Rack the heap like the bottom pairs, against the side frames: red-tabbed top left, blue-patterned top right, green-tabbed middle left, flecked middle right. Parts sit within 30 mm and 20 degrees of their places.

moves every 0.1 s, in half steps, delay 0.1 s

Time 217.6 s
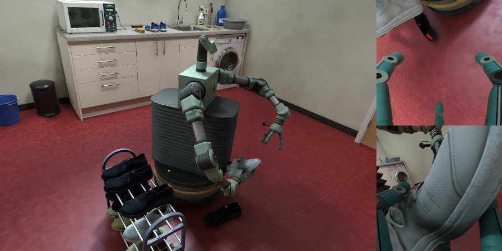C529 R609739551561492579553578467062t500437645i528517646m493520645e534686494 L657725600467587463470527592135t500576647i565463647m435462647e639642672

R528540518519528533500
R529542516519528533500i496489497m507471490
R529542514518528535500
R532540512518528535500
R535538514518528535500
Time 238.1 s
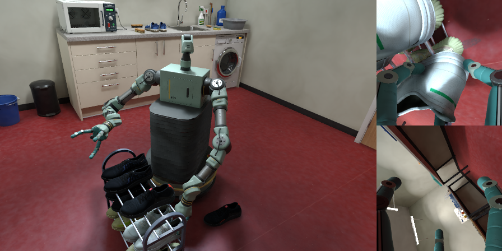C529 R382674501466509406588538472142t500421647i569540647m431540646e379681621 L501772461474595481574533559074t500553646i533482645m462479646e555673513

R434568521511522487500 L492500498494498504500t500501500i501500500m499500500
R421578523513526485500 L485504495490498511500t500502500i501499500m499499500
R417584528513526485500 L481502494486498517500t500502500i502499500m498499500
R416586531513528485500 L485496495488498517500t500501500i502498500m498498500
R419586536513528485500e506508513 L509480511491500514500t500504501i513491501m491494500
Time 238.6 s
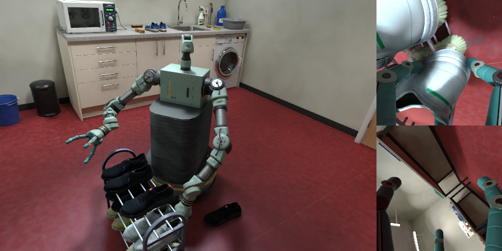C529 R369688505454519413586533462142t500421647i569540647m431540646e381684624 L499772460470592477572538558083t500559645i536481645m458477647e556674514

R421584542513528485500 L537464529i514490501m490493500
R423582548513528487500 L563454544497500503500i510493501m494495500
R426582553513528487500 L576452552t500498501m499498500
R428582559513530487500 L581454556t500495500m501500500
R431580562512530489500 L582458558t500494500
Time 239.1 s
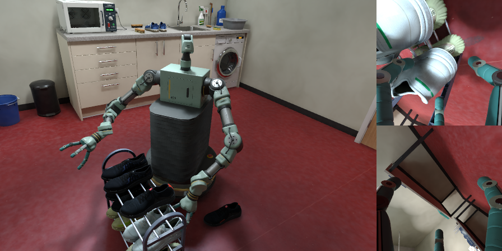C529 R351707514440532426580529448142t500421647i569540647m431540646e382686628 L507766466465590473570544556103t500563647i549472647m450471647e573670514

R434580567512528489500e508508513 L581466560
R435578569512528489500e506506513 L580474564t500504500i505497500m496498500
R438574572510528489500e504504512 L581488573503498499500t500513500i512493500m488493500
R445568572509528490500e507508511 L585502582t500521500i518489500m482490500
R455560567509524492500 L584520591503496497500t500517500i517490499m483490499
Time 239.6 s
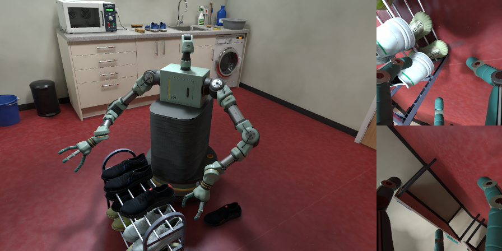C529 R337725528430543443570527434142t500421647i569540647m431540646e384687631 L524759479465590473569544557109t500563647i554469647m446469647e595665521

R462548557508520494500 L581532594503496497500
R477530537 L578540597503496497500t500506500
R489514520 L576542596503496497500t500502500
L577544599501496496500
L577542599501496496500e545508557
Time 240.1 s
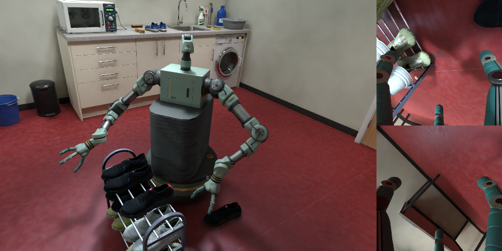C529 R329735539425549455562528427142t500421647i569540647m431540646e385689633 L541766498468591474569541560142t500582647i571459646m429459646e610667533

L577544599501496496500e542508558
L575542598503496497500
L575544598504496495500
L578542597504496495500
L578544597503496497500
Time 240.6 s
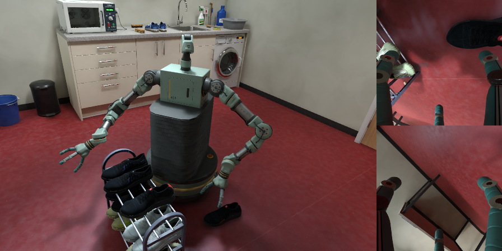C529 R329735540425549455562528427142t500421647i569540647m431540646e385689633 L558776519471592475568538563142t500582647i571459646m429459646e619668546

L578544597503494497500
L577544599503494497500
L577542599502496494500
L576542596502496494500
L571540591501496496500
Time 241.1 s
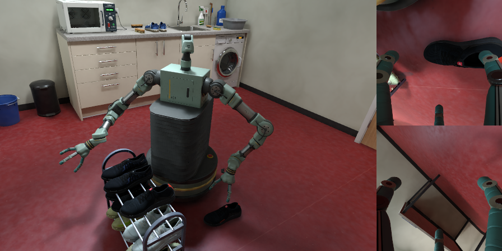C529 R329735539425549455562528427142t500421647i569540647m431540646e385689633 L574786540475594476567535566142t500582647i571459646m429459646e626671561

L564536582501496496500
L553530568e507510549
L534518545501498498500e503506528
Le501502511
hold
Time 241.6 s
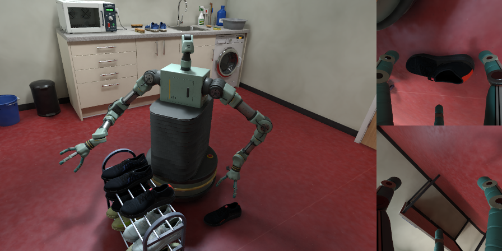C529 R329735539425549455562528427142t500421647i569540647m431540646e385689633 L587793556478595476566532568142t500582647i571459646m429459646e628673573

hold
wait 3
L500500500
hold
hold
hold
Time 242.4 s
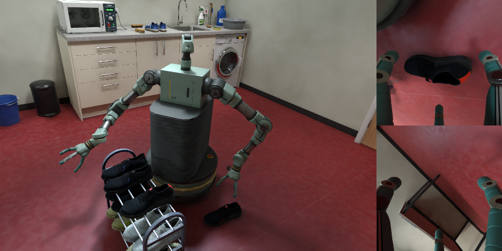C529 R329735539425549455562528427142t500421647i569540647m431540646e385689633 L588794557478595476566532568142t500582647i571459646m429459646e628673574

B499501499
B495505492
R501496503 B486515478
B475526462
B466536449
B461542440
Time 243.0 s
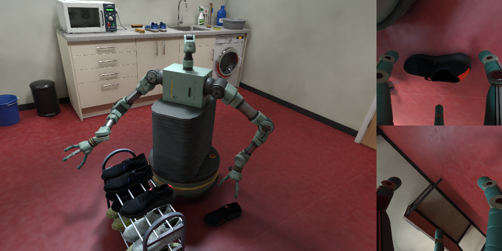C529 R332736553423549459558528424142t500421647i569540647m431540646e393689643 L591794555477595478570532564142t500582647i571459646m429459646e632673570

L500500500 B459545435
B459545436
B462541441
B468534450
B476525463
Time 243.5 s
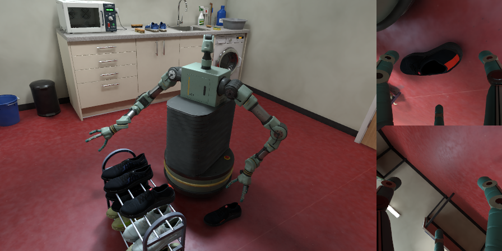C529 R351735603416549477540528413142t500421647i569540647m431540646e430689677 L604794548472595483582532547142t500582647i571459646m429459646e647673553

B486515478
hold
hold
hold
hold
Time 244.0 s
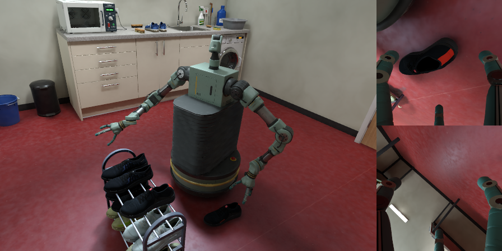C529 R359735618414549484533528410142t500421647i569540647m431540646e444689687 L607794545471595485585532541142t500582647i571459646m429459646e651673547

hold
hold
hold
L495528496500502500500
L489560490503504499500
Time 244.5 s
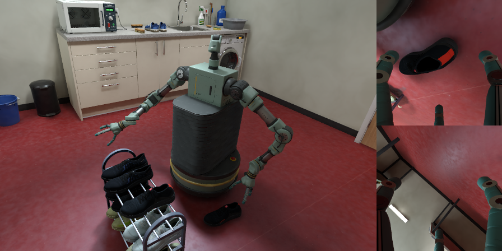C529 R359735618414549484533528410142t500421647i569540647m431540646e443689687 L607795544471595485585532541142t500582647i571459646m429459646e650674547

L483584488
L480588485
L481582487501502498500
L481574487
L482568490
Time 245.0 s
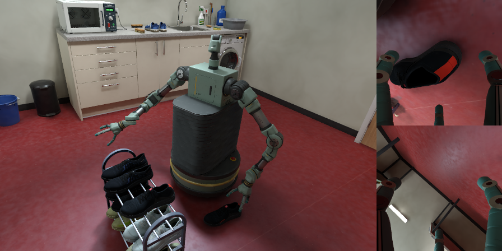C529 R359735618414549484533528410142t500421647i569540647m431540646e443689687 L603811542472595487586531540142t500582647i571459646m429459646e642687552

L482564492
L482558492
L485550493
L490532497
hold
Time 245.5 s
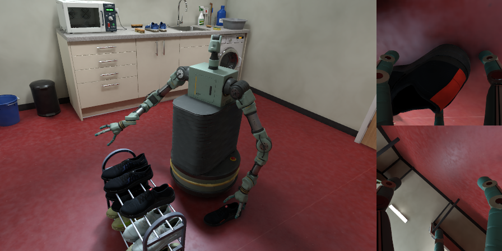C529 R359735618414549484533528410142t500421647i569540647m431540646e443689687 L599824540472595487587531539142t500582647i571459646m429459646e630699559

hold
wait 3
L503498499
hold
hold
hold
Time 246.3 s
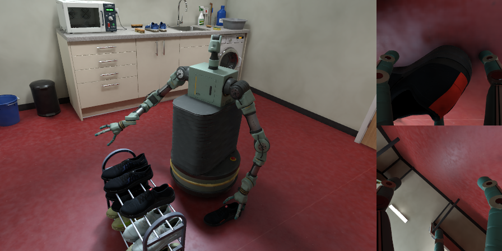C529 R359735618414549484533528410142t500421647i569540647m431540646e443689687 L599825540472595487587531539142t500582647i571459646m429459646e627701561

Lt500496500i495503501m505503501
Lt500488500i489507501m511507501
Li489506500m511506500
Lt500491499i491505499m509505499
Lt500494499i491505499m509505499
Lt500495500i490506500m510506500
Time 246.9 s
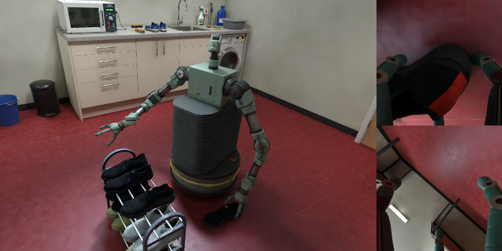C529 R359735618414549484533528410142t500421647i569540647m431540646e443689687 L599825540472595487587531539121t500569647i559466647m441466647e627701561

Lt500494500i489506500m511506500
Lt500501500i489506500m511506500
Lt500506500i489506500m511506500
Li489506500m510506500
Li500501500m510506500
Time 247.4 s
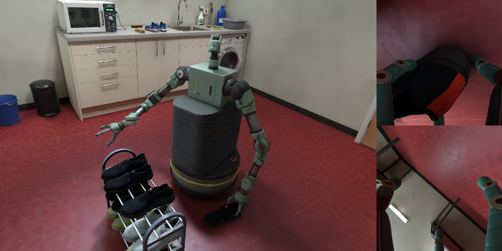C529 R359735618414549484533528410142t500421647i569540647m431540646e443689687 L600825540472595487587531539096t500567647i544474646m457475646e627701561

Lt500489501i495503500m505503500
L502500501t500475500i480511496m519510496
Lt500463497i463520487m534519487
Lt500458493i453526478m544525478
hold
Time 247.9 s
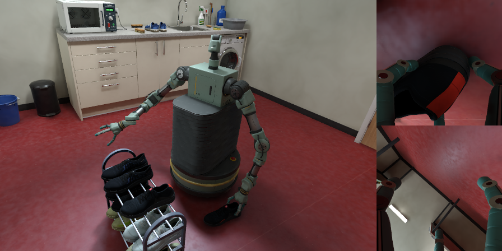C529 R359735618414549484533528410142t500421647i569540647m431540646e443689687 L600825540472595487587531539087t500561647i542476646m461478646e627701561

Lm542522479
Li455527478m541521480
hold
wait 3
L498474499i457528478m538520481
L499450497
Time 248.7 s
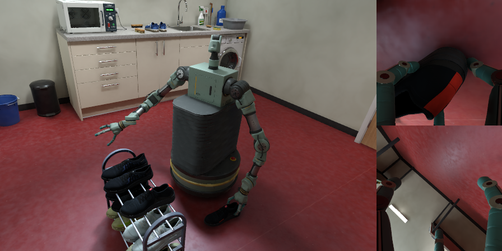C529 R359735618414549484533528410142t500421647i569540647m431540646e443689687 L600826540472595487587530539080t500558646i539476646m466480646e627701561

L501418498
L500398500
L499384502e560404421
L496380499e551404428
L488378492m538519481e541408433
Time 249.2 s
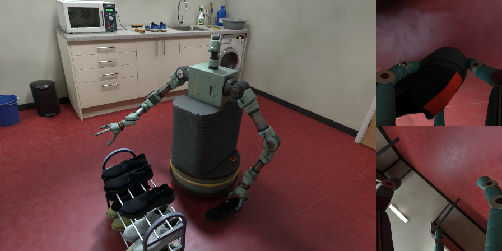C529 R359735618414549484533528410142t500421647i569540647m431540646e443689687 L600810540473595487587530539079t500558646i539477646m466480646e637687547

L477380482501498504500e532412441
L463382467e521416442
L449384456499496504500e512420445
L440386447499494504500e502428448
L435390441498494506500i457528477m539518480e499432453
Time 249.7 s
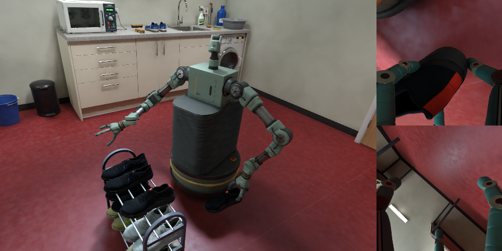C529 R359735618414549484533528410142t500421647i569540647m431540646e443689687 L595785535473595487586530541079t500558646i540477646m466480646e643668533

L434392438498494506500
L434394438498494506500
L434394438499494504500
L433394436499494504500
L433392436497494503500
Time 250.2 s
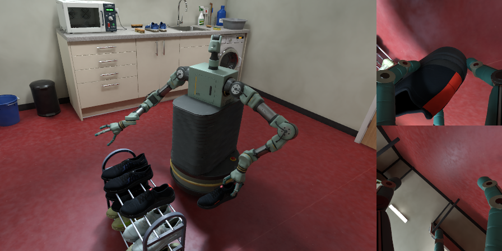C529 R359735618414549484533528410142t500421647i569540647m431540646e443689687 L581763522472595485584532545079t500558646i540478646m467480646e643654524

L434392438496492505500
L434392438
L434394438499494504500
L433394436499494504500
L434394438499492504500i456525477m537519481
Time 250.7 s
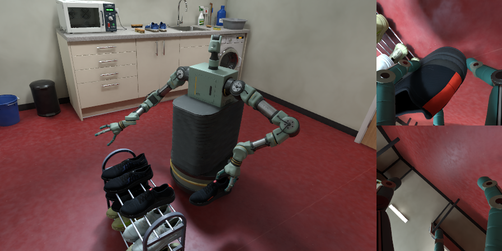C529 R359735618414549484533528410142t500421647i569540647m431540646e443689687 L567741508472594483581533548079t500558646i540478646m467479646e641646519

L435396441
L438398444497494503500
L445410448497494503500
L453422457
L469448473499496504500
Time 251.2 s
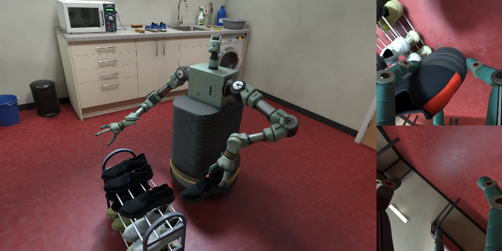C529 R359735618414549484533528410142t500421647i569540647m431540646e443689687 L553720496472594481579534552079t500558646i540478646m467480646e636642514

L485472487
hold
hold
hold
L475498486497504503500e477504488
L451500469496506505500
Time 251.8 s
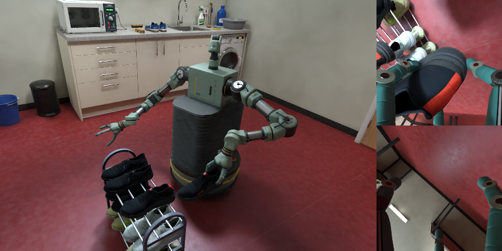C529 R359735618414549484533528410142t500421647i569540647m431540646e443689687 L549714492471594481577535553079t500558646i540478646m467480646e634641513

L429504454496506505500i455525476
L422514449499506504500
L415522445
L412530442
L411534439
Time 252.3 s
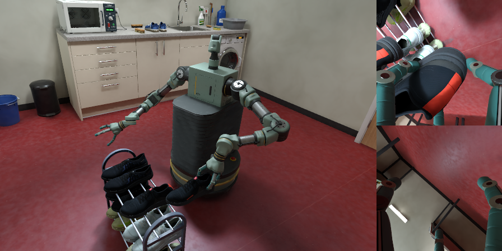C529 R359735618414549484533528410142t500421647i569540647m431540646e444688687 L535717483469593481579536550079t500558646i540478646m467480646e621646507

L411532439
L412526442
L414522442
L414520442m537518482
L416520443
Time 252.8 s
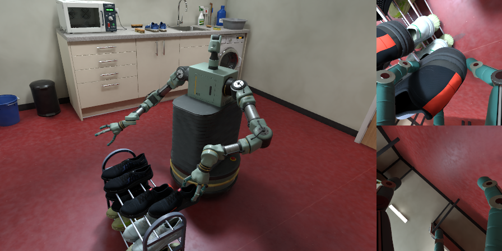C529 R359735618414549484533528410142t500421647i569540647m431540646e444688687 L516724470469593482579536549079t500558646i539478646m467480646e600653503

L424518450
L434518457497500501500
L452522467499500497500
L467524479501500496500
L485518489
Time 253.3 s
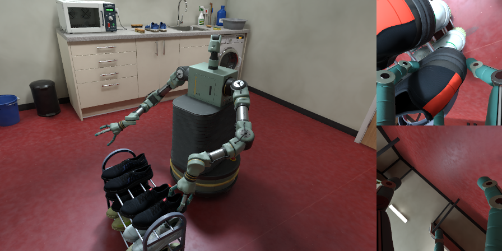C529 R359735618414549484533528410142t500421647i569540647m431540646e444688687 L500730460470594482579535549079t500558646i539478646m467480646e578658504

L495506496
hold
Lt501465494i455526475
hold
hold
L502498501500498500500t501482499i474514492m520509494
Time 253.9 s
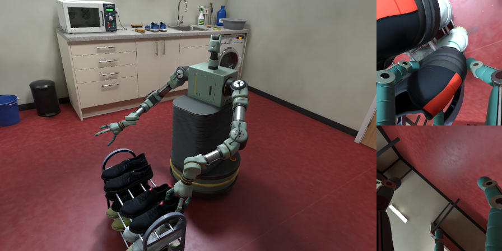C529 R359735618414549484533528410142t500421647i569540647m431540646e444688687 L498732458471594483580534550079t500558646i539478646m467480646e573659505

Lt500499500i500500501m501500500
Lt500501500i501499500m499499500
Lt500503500i501499500m498499500
Lt500503500i501499500m498499500
Lt500506500i506496500m491496500
Lt500504500i507496500m485493500
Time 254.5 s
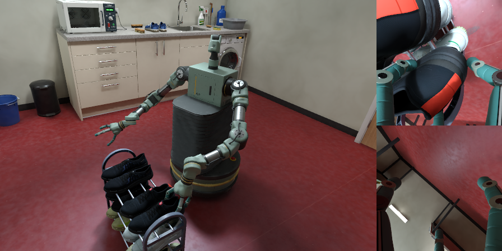C529 R359735618414549484533528410142t500421647i569540647m431540646e444688687 L498732458472594482580533550087t500561646i544475647m463477646e573659505

Lt500500501i506496500
Lt500495501i502499500m494497500
Lt500493500
L514488509
L536472524t500496500i499500500
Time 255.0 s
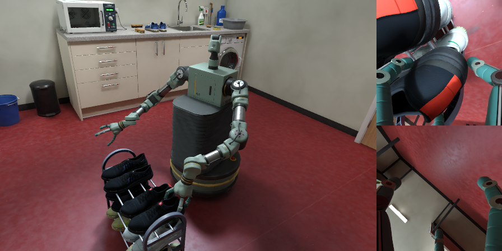C529 R359735618414549484533528410142t500421647i569540647m431540646e444688687 L498733458472594482580533550102t500561647i550471647m450471646e573659505

L558458540e588474482
L574452550e602468483
L579454553
L583456557
L582458558
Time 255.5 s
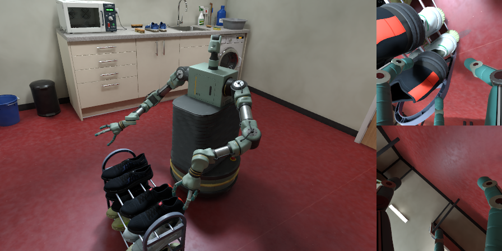C529 R359735618414549484533528410142t500421647i569540647m431540646e443689687 L510725466472594482580534550098t500557647i550471647m450471646e590654502

L583460557
L583460557
L583458557
L579458553
L572460551
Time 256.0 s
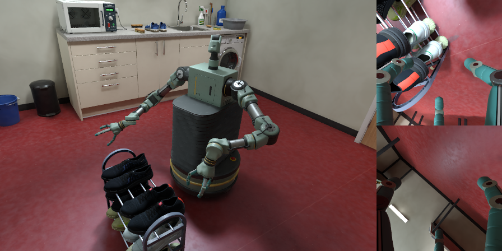C529 R359735618414549484533528410142t500421647i569540647m431540646e443689687 L527717478472594482580534550098t500557647i550471647m450471646e611647504

L556468540
hold
L514492509
hold
hold
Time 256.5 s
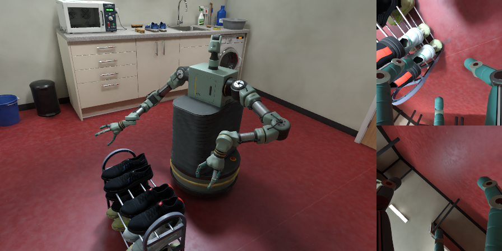C529 R359735618414549484533528410142t500421647i569540647m431540646e443689687 L538712485471594482580534550098t500557647i550471647m450471646e623643507

hold
hold
hold
hold
hold
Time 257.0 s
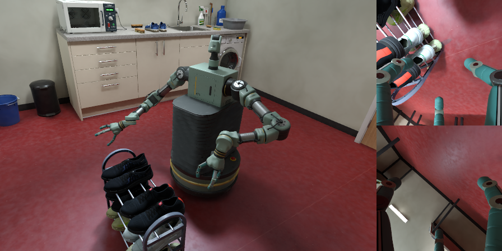C529 R359735618414549484533528410142t500421647i569540647m431540646e443689687 L538712485472594482580533550098t500557647i550471647m450471646e623643507

hold
hold
hold
hold
hold
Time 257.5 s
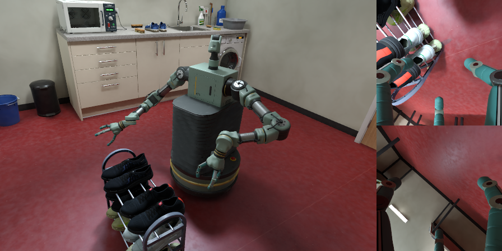C529 R359735618414549484533528410142t500421647i569540647m431540646e443689687 L538712485472594482580533550098t500557647i550471647m450471646e623643507

done
